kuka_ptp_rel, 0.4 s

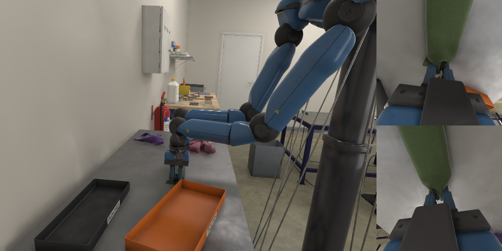R joints -3 15 76 0 -91 -86, 524 -195 16, -1 1 -100, 100 -2 -1, 21. L joints -25 21 66 0 -87 -66, 518 12 16, 0 0 -100, -100 2 0, 20. Torso joints 800. Base. Camera 442 892 469, 4 -97 -24, -100 -6 5

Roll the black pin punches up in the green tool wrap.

R: PTP_REL {A1 0.12, A2 -0.04, A3 0.02, A4 0.03, A5 0.02, A6 -0.13}
R: GRIP(10.8)
L: PTP_REL {A1 -0.01, A2 0.08, A3 -0.17, A4 0.01, A5 0.11, A6 0.01}
L: GRIP(10.0)
